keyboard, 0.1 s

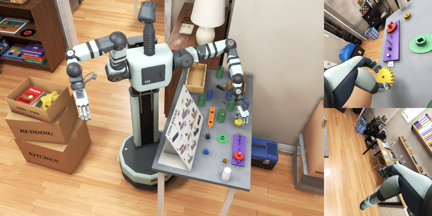R -346 976 947, 0 100 0, 32 0 -95, 81, tips 13 -10 103, 18 89 104, 3 90 105, -11 90 102. L 507 1315 1202, -1 100 2, -53 -2 85, 40, tips 13 -12 105, 20 -66 105, 5 -64 105, -9 -36 47. Base. Camera 1382, 1 71 71, 100 -1 0

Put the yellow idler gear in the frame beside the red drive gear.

L> a2 r6 s21 q5 j1 x15 thumb 0 -1 -1
